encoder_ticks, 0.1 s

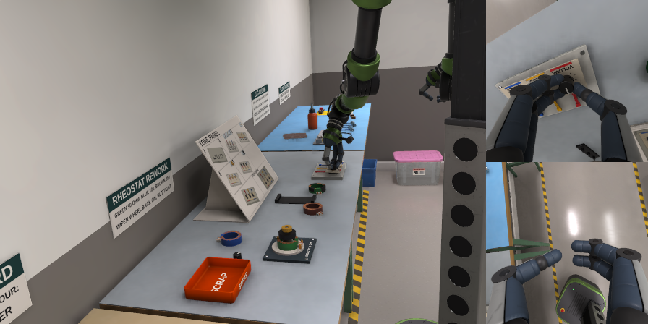R joints 65 -9 117 47 -84 78, 342 -559 230, 31 -40 -87, -85 -52 -7, 13, tips 0 -16 130, 12 14 131, -12 14 130. L joints -41 25 49 -28 -101 -41, 476 -47 47, 6 -2 -100, -10 99 -3, 9, tips 0 15 144, 12 -13 146, -12 -9 146. Torso joints 835. Base. Camera -645 1242 572, 77 -58 -28, -62 -78 -9
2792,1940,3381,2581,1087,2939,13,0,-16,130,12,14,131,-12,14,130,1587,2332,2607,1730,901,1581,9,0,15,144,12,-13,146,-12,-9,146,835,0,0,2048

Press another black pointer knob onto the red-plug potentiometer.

2792,1940,3380,2581,1088,2939,13,0,-16,130,12,15,131,-12,14,130,1586,2333,2603,1729,901,1582,0,0,16,144,12,-14,146,-12,-10,146,835,0,0,2048
